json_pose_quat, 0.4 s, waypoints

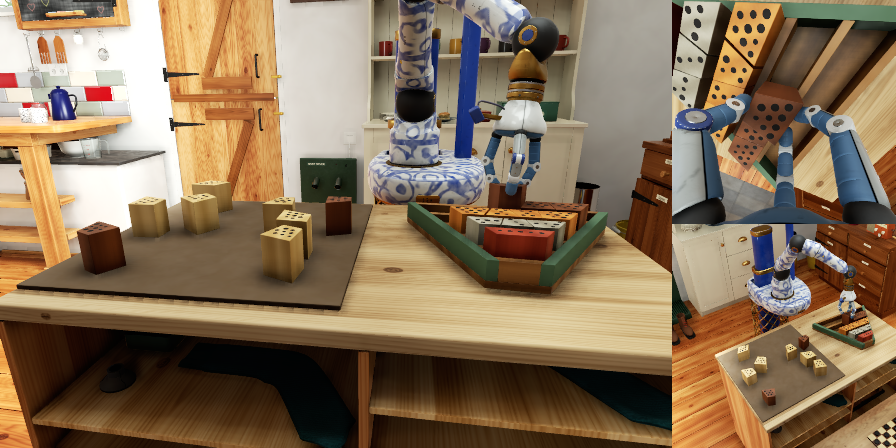R 515 167 109, 16 -11 -98, -98 10 -17, 41, tips 0 -48 147, 15 11 147, -15 11 148. Base. Camera 1318 -12 285, -94 -16 -30, -17 99 -2
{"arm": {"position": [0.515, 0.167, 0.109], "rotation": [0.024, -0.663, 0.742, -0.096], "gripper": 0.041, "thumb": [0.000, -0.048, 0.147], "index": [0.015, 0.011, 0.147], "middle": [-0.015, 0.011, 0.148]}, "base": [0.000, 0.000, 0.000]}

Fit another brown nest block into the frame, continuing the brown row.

{"arm": {"position": [0.515, 0.168, 0.103], "rotation": [0.013, -0.665, 0.742, -0.086], "gripper": 0.026, "thumb": [0.000, -0.028, 0.144], "index": [0.013, 0.001, 0.144], "middle": [-0.013, 0.000, 0.144]}}
